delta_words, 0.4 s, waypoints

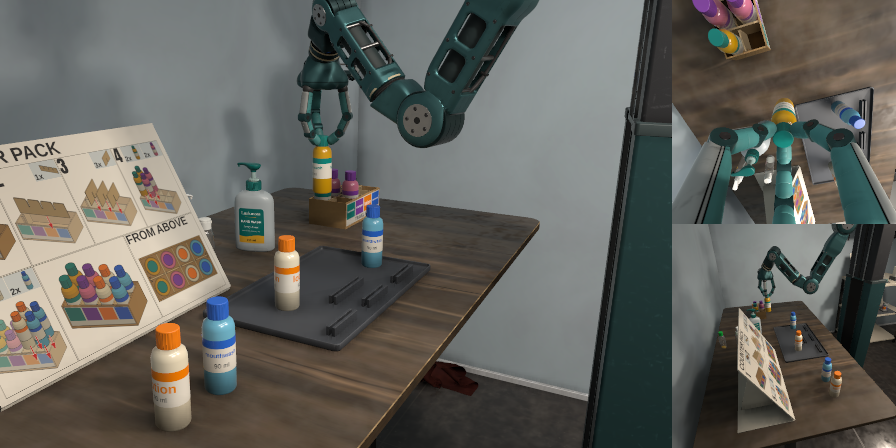R -25 179 1252, 0 100 -1, 31 -1 -95, 19, tips 0 -19 152, 15 9 152, -15 9 152. Base. Camera 398, 0 27 96, 100 -1 0

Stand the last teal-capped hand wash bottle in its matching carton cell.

R right 41 up 21 away 138 tipaway 1 cw 9 close 14t500510496i489492494m512491493 B500500500
